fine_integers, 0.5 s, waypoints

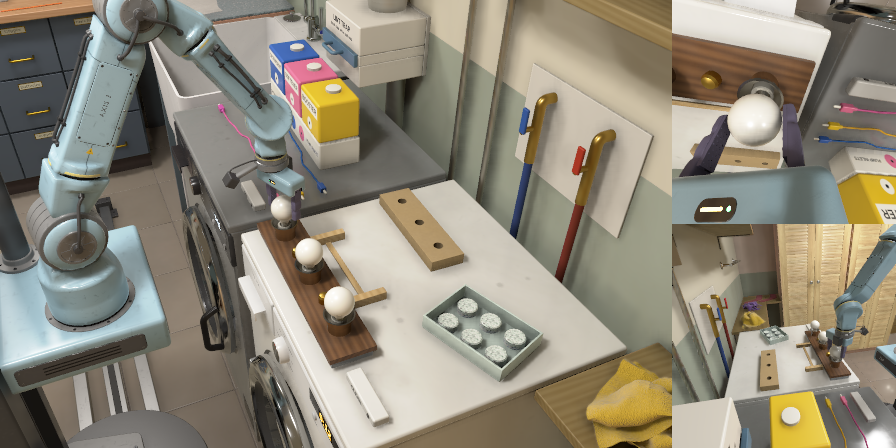R 457 39 105, 0 0 -100, -37 93 0, 61. Base. Camera 134 -1005 883, 32 72 -61, 91 -41 0
45696,3864,10528,5878,-30826,31,6106,0,0,0

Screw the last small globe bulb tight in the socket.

43836,1410,10551,20970,-23311,-13,6106,1,61,1
